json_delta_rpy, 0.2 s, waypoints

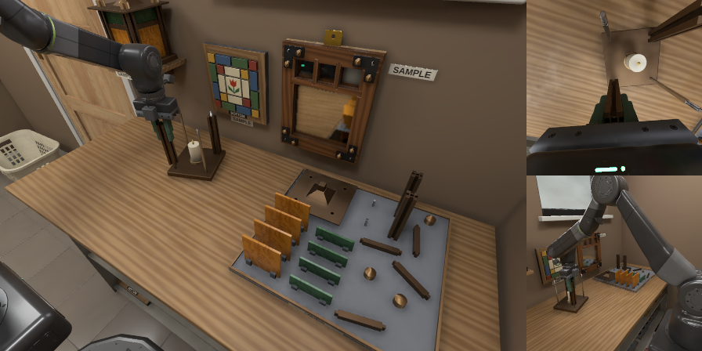R 640 54 150, 0 0 -100, 30 -95 0, 24. Base. Camera 188 -567 596, 64 39 -66, 50 -86 -3

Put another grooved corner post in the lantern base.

{"arm": {"position": {"x": -1.1, "y": 0.3, "z": -18.8}, "rotation": {"roll": 0.0, "pitch": 0.1, "yaw": 0.0}, "grip": 0.00}}
